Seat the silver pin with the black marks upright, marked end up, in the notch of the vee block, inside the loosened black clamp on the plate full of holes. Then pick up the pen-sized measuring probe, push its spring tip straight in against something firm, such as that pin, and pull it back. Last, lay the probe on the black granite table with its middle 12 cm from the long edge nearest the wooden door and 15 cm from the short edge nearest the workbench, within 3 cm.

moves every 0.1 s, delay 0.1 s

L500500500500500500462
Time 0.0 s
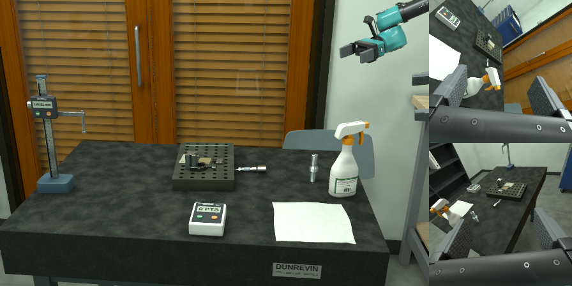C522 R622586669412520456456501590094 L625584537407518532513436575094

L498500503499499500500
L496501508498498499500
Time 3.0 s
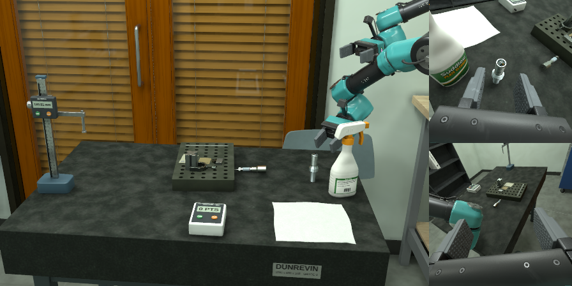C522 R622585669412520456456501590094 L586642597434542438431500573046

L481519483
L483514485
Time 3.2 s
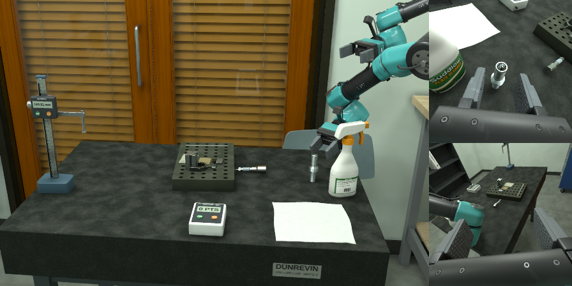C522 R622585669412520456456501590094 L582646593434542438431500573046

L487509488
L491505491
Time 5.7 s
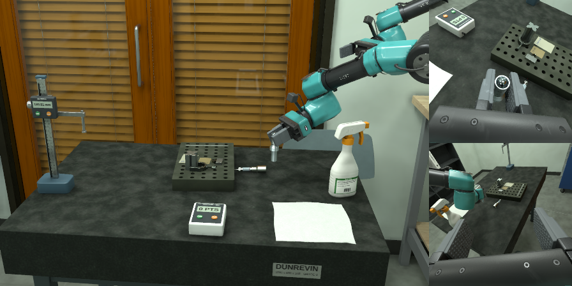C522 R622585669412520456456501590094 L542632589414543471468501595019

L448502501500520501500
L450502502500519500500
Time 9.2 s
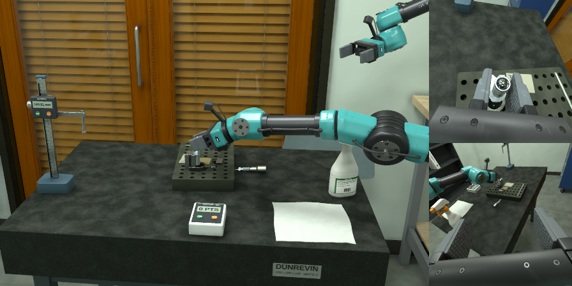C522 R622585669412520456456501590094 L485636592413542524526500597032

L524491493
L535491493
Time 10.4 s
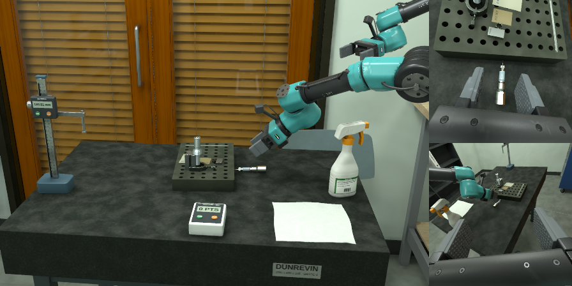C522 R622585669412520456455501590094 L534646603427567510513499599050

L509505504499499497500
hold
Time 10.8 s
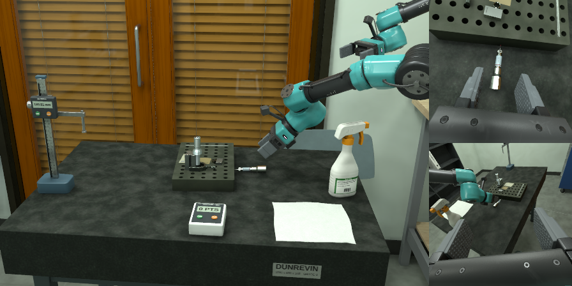C522 R622585669412520456456501590094 L539648605430571508511500599050

L499504500500500500497
L497509500
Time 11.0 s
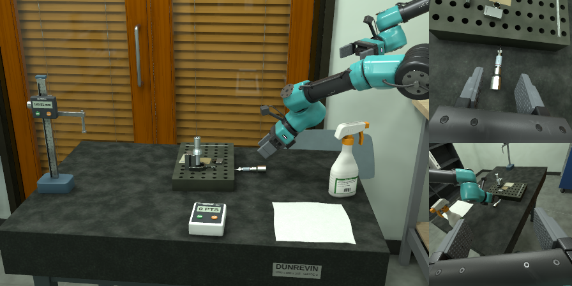C522 R622585669412520456456501590094 L539648605430571508511500599050

L494517500
L492522501
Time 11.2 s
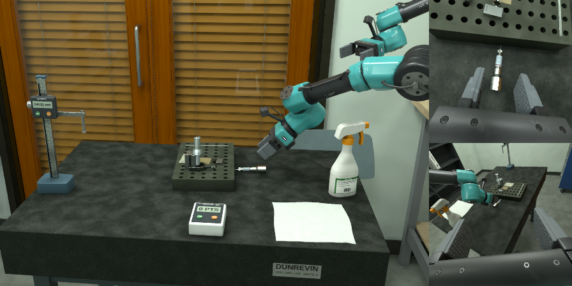C522 R622585669412520456456501590094 L539650605430571508511500599047

L493524501500499500500
L495521500
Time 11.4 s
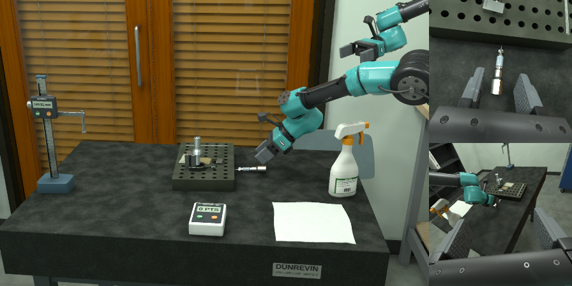C522 R622585669412520456456501590094 L537655606430571507511501599047

L498517500
L499511500
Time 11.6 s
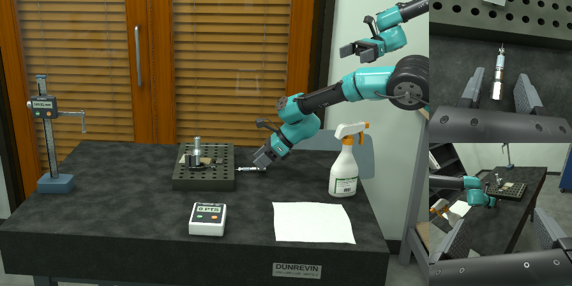C522 R622585669412520456456501590094 L536660606430571507510500599047

L500506500
hold
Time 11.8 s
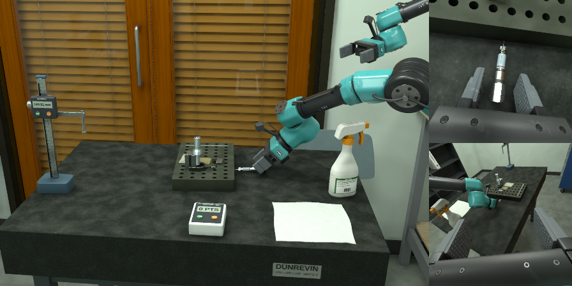C522 R622585669412520456456501590094 L535662606430571507510500599047

hold
L500500500500500500460
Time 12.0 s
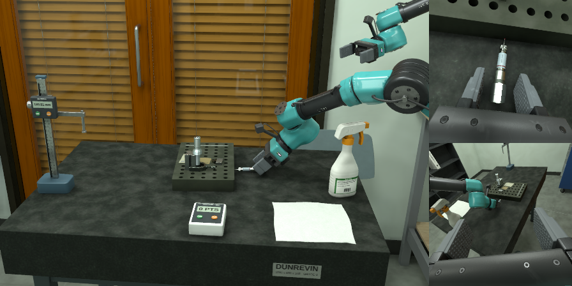C522 R622585669412520456456501590094 L535663606430571507510500599047

L500500500500500500460
L500500500500500500460
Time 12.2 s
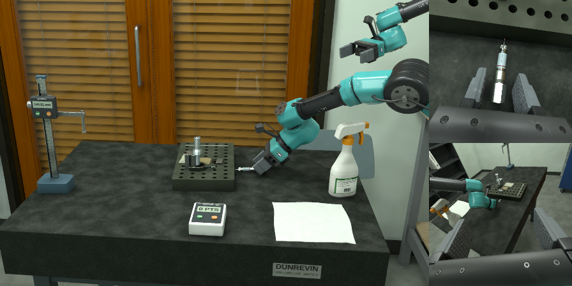C522 R622585669412520456456501590094 L535663606430571507510500599038

L500500500500500500466
hold
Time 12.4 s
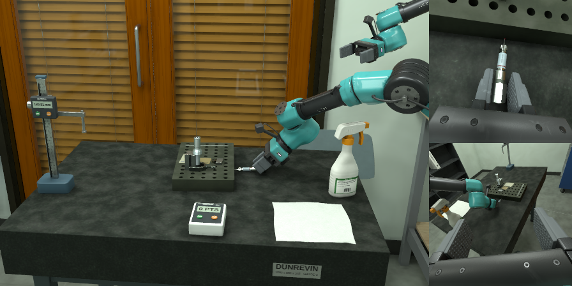C522 R622585669412520456456501590094 L535663606430571507510500599023

hold
L500499500
L501494500
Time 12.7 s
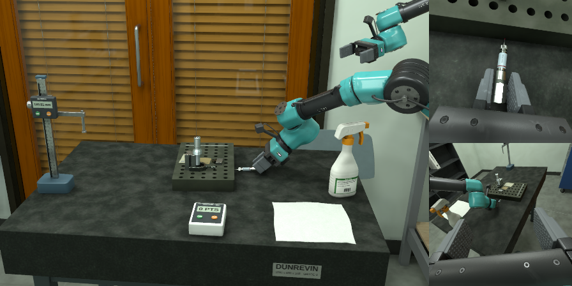C522 R622585669412520456456501590094 L535663606430571507510500599023

L503486500500500501500
L505473500501500503500
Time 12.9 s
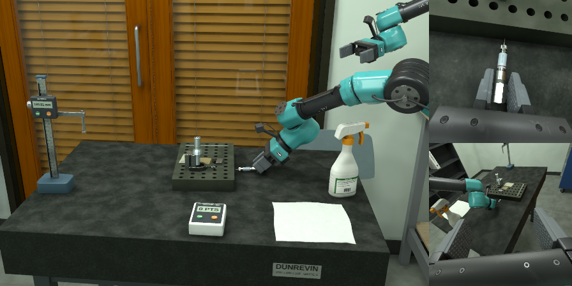C522 R622586669412520456456501590094 L536662606430571507510500599023

L504464498501501504500
L493464490500501504500
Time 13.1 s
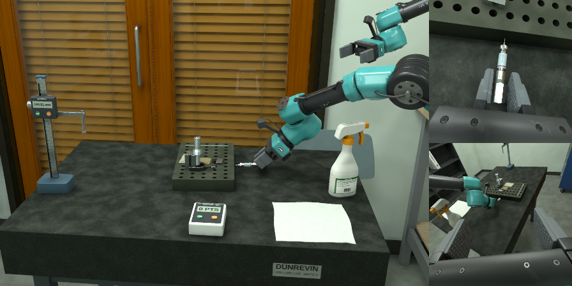C522 R622586669412520456456501590094 L537657606428569507510500599023

L479474482500501503500
L466487475501502502500
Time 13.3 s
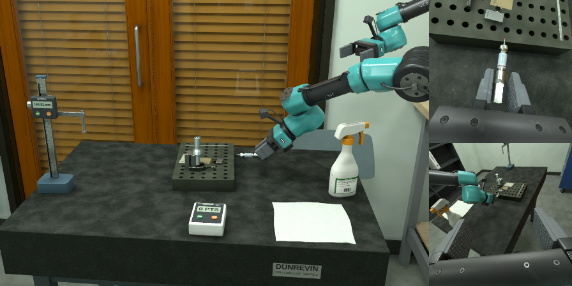C522 R622585669412520456456501590094 L536649604426567508511500599023

L460498472501503501500
L461504474
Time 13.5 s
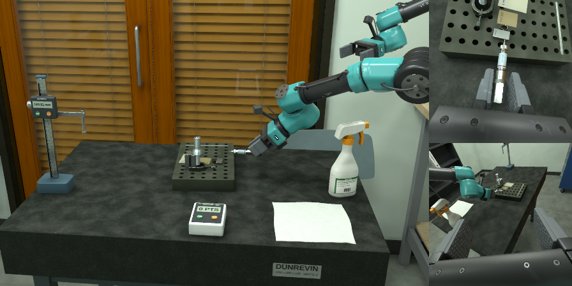C522 R622585669412520456456501590094 L529645598425566509512500599023

L465503477500502501500
L475503483
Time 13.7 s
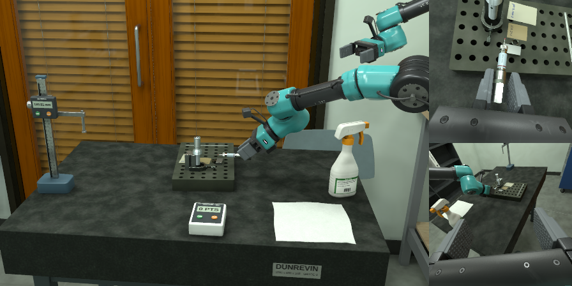C522 R622585669412520456456501590094 L520646593426566511514500599023

L484501489500501500500
L493501496500501500500
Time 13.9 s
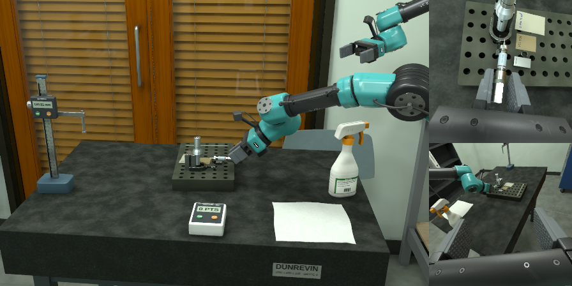C522 R622585669412520456456501590094 L514647588425566511515500599023

hold
hold
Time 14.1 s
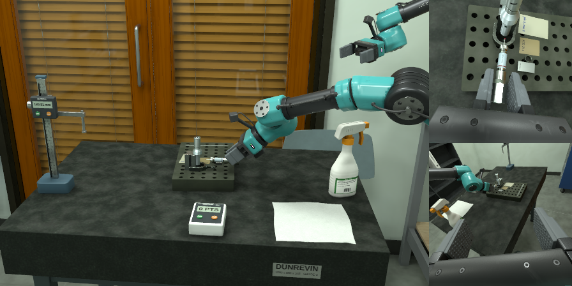C522 R622585669412520456456501590094 L512647587426566512516500599023

L495499501
L491499502
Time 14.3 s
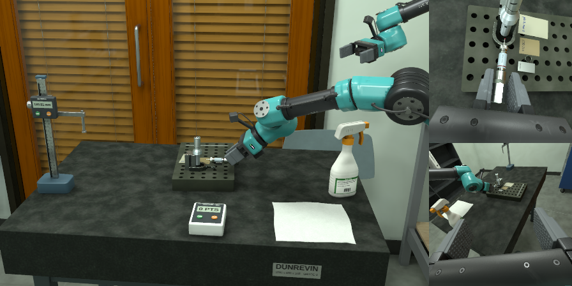C522 R622585669412520456456501590094 L512647587426566512516500599023

L490500502
L490500502
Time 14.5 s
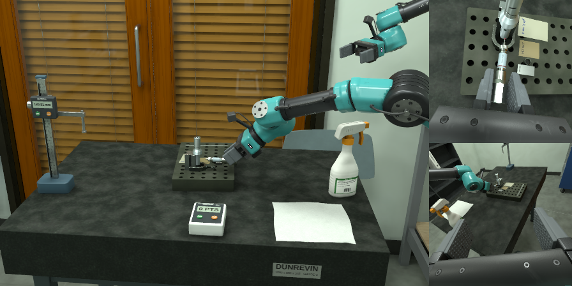C522 R622586669412520456456501590094 L510647588426566512516500599023

L492500501
L494499500
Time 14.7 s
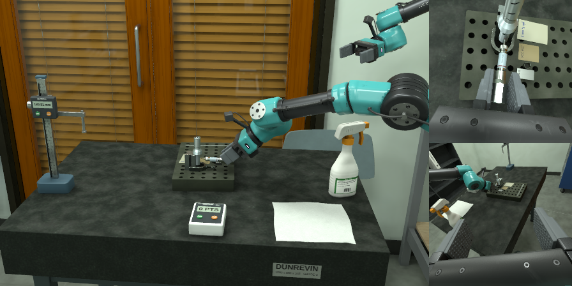C522 R622585669412520456456501590094 L508647588426566512516500599023

hold
hold
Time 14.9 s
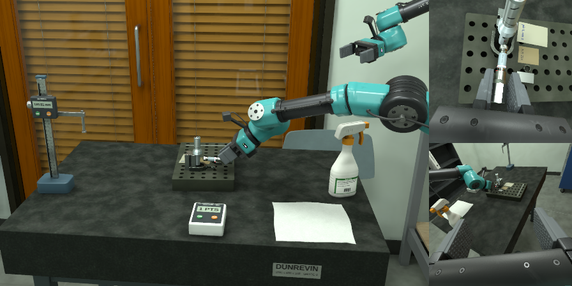C522 R622585669412520456456501590094 L507647588426566512516500599023

hold
hold
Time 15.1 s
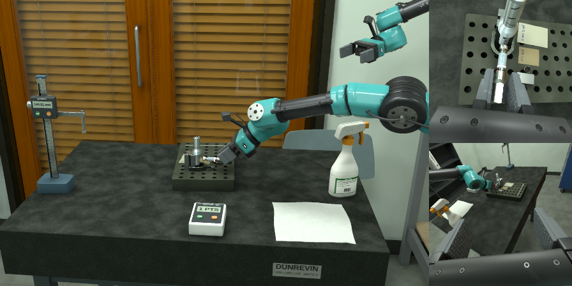C522 R622585669412520456456501590094 L507647588426566512516500599023

hold
hold
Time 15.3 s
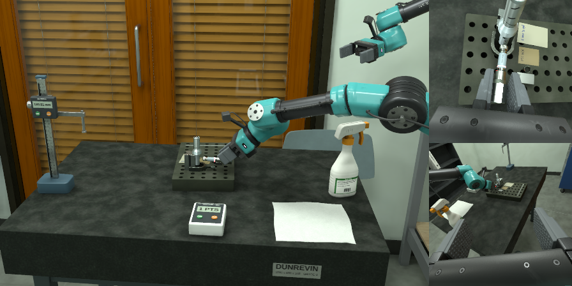C522 R622585669412520456456501590094 L507647588426566512516500599023

L505500499
L513499498
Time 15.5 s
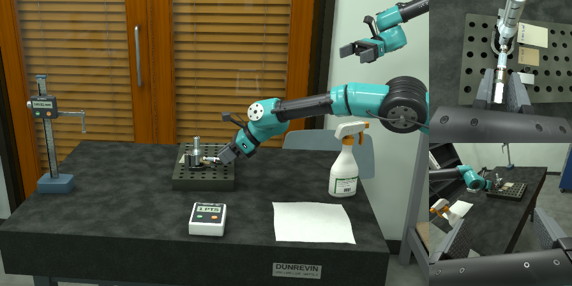C522 R622586669412520456456501590094 L507647588426566512516500599023

L524498499
L534498501
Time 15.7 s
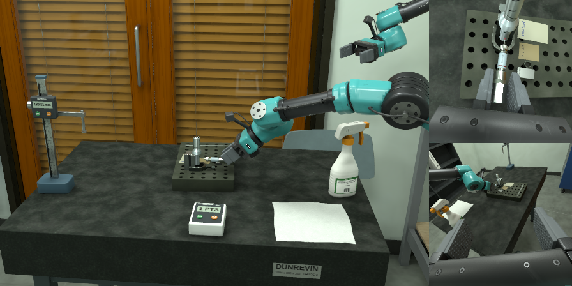C522 R622586669412520456456501590094 L511647588425566512516500599023

L541500508500500499500
L545502515
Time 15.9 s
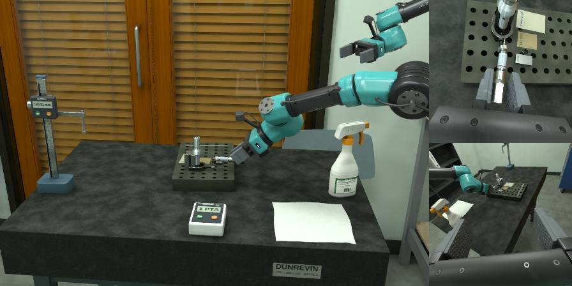C522 R622585669412520456455501590094 L519647588425565512516500599023

L547503521499499498500
L545503523499499498500
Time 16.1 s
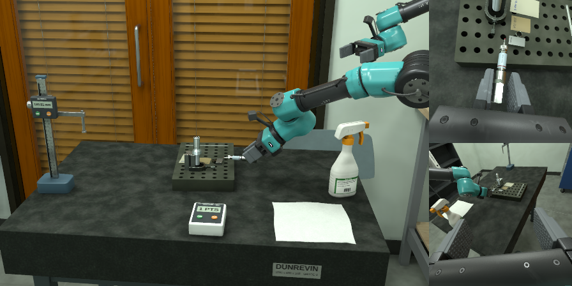C522 R622585669412520456455501590094 L529647592426566512516500599023

L545504524
L546504523499500498500
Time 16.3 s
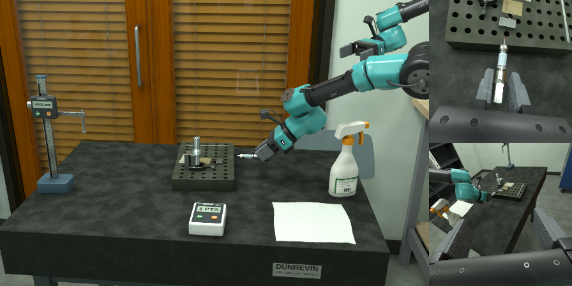C522 R622585669412520456455501590094 L538648597427567512516500599023

L547504524
L545504524500500498500
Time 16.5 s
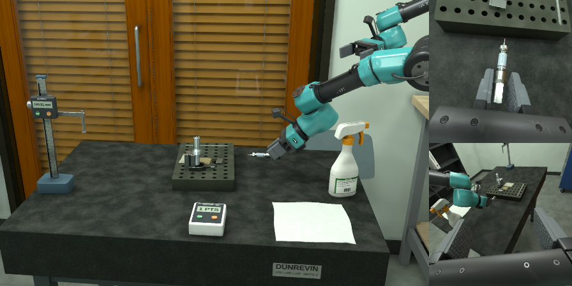C522 R622585669412520456455501590094 L549649602427568511516500599023

L545504524
L544503523499499499500
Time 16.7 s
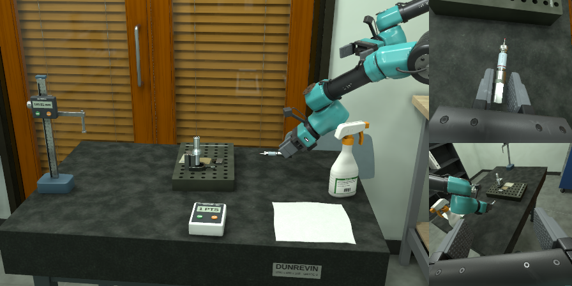C522 R622585669412520456456501590094 L558650608428569512516500599023

L546504524499499499500
L545505524500500498500
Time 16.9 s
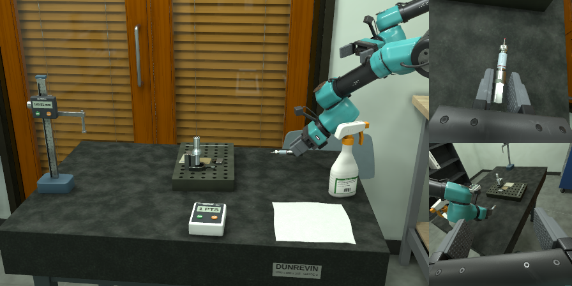C522 R622585669412520456456501590094 L568651613429569511515500599023

L542508522
L537512520500500499500
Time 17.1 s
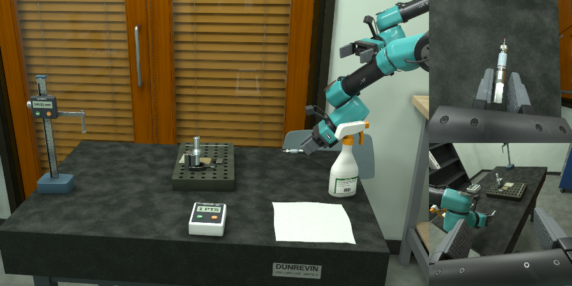C522 R622585669412520456456501590094 L578652618430570511515500599023

L523520512
L510525505
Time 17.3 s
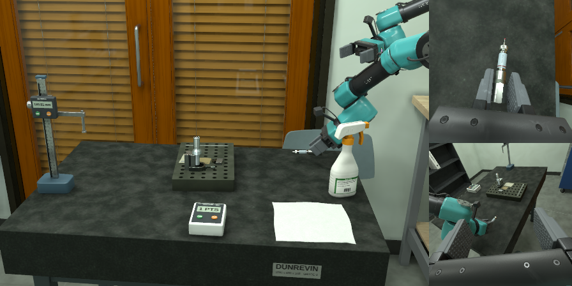C522 R622585669412520456456501590094 L585655622430570511515500599023

L502521501
L501512500
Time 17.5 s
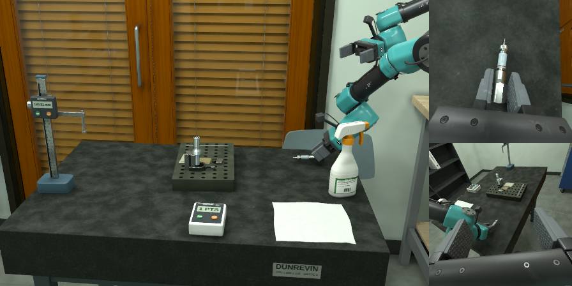C522 R622585669412520456456501590094 L586661622430571511515500599023

L500505499
L500501500
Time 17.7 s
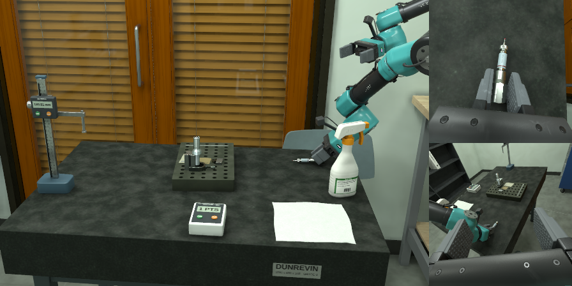C522 R622585669412520456456501590094 L586663622430571511515500599023

hold
hold
L500500500500500499529
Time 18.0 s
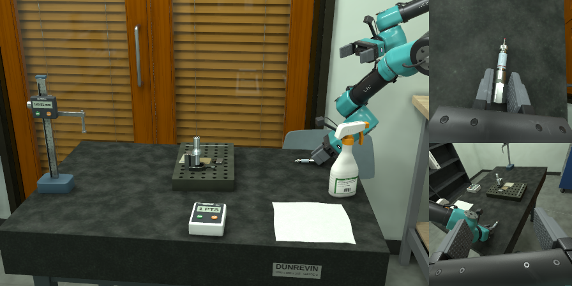C522 R622585669412520456456501590094 L586663622430571511515500599023

hold
hold
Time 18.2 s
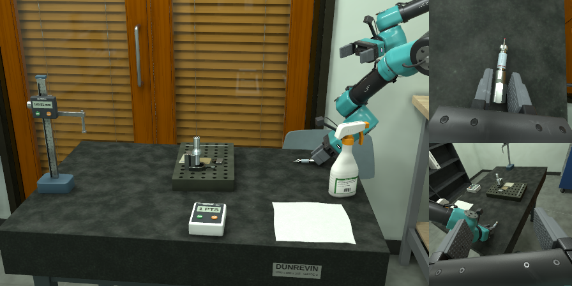C522 R622585669412520456456501590094 L586663622431571511515500599030

hold
hold
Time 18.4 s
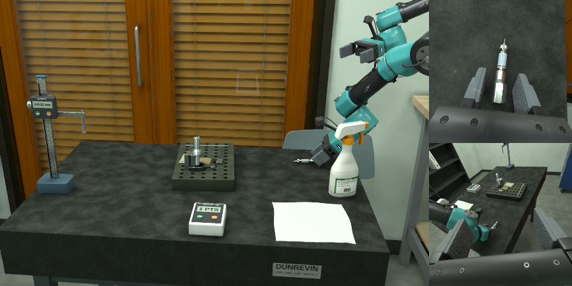C522 R622585669412520456456501590094 L586663622431571511515500599048

hold
L500499500
L501494500
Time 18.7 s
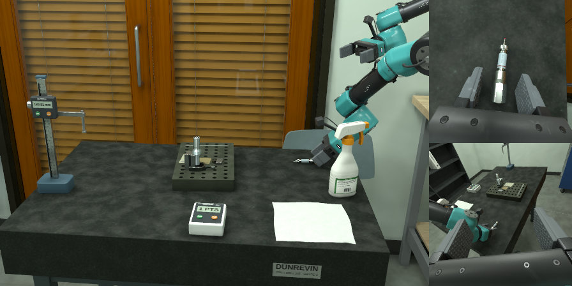C522 R622585669412520456456501590094 L586663622431571511515500599052

L503487499
L508475498
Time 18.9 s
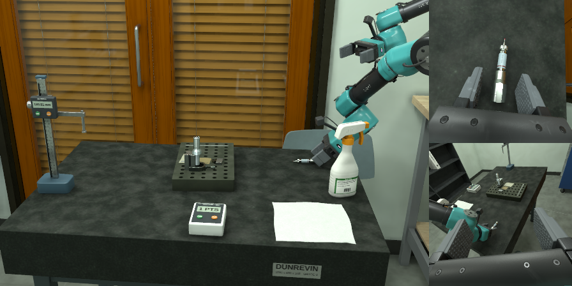C522 R622586669412520456456501590094 L587662622431571511515500599052

L514466498
L517462498
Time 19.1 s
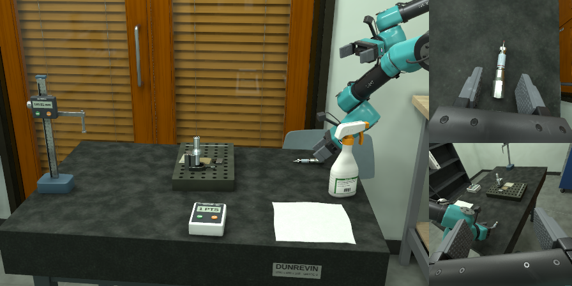C522 R622586669412520456456501590094 L588657622431571511515499599052

L518464498
L514473498
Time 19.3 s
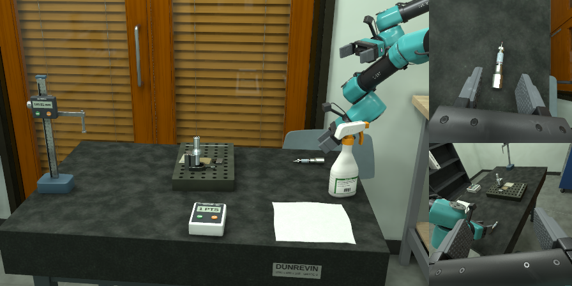C522 R622585669412520456455501590094 L592649621430571511515499599052

L508484499499500500500
L503493499
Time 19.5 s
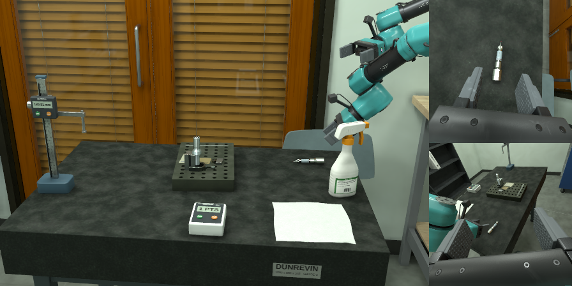C522 R622585669412520456455501590094 L595643621430571511515499599052

hold
hold
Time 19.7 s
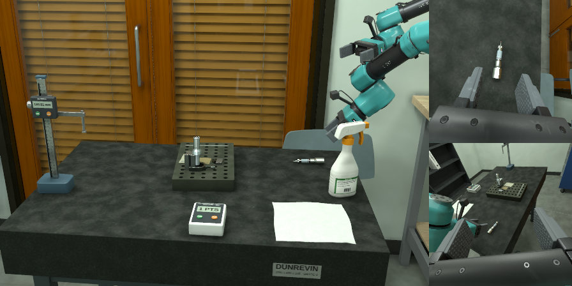C522 R622585669412520456456501590094 L596641621430571511515500599052

hold
L500500500
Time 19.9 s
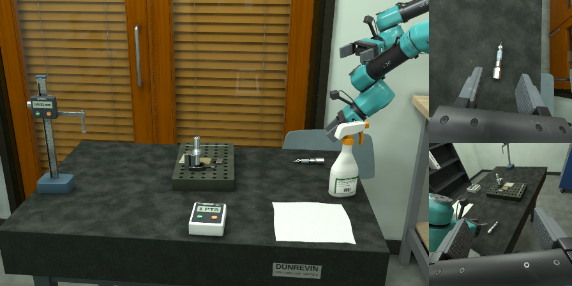C522 R622585669412520456456501590094 L596641621430571511515500599052

hold
hold
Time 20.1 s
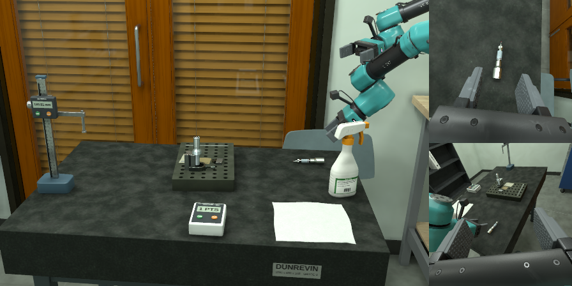C522 R622585669412520456456501590094 L596641621430571511515500599052

hold
hold
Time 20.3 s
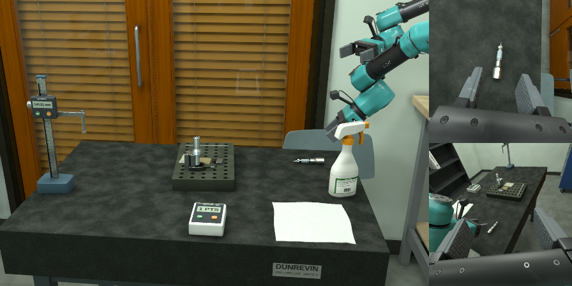C522 R622585669412520456456501590094 L596641621430571511515500599052

hold
hold
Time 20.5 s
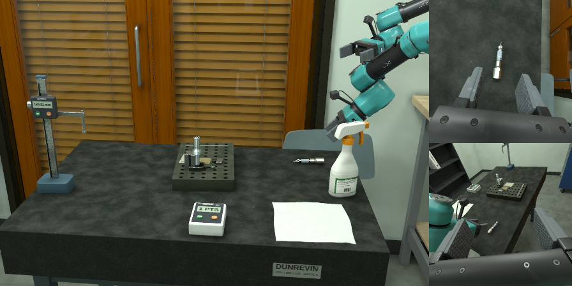C522 R622585669412520456456501590094 L596641621430571511515500599052

done
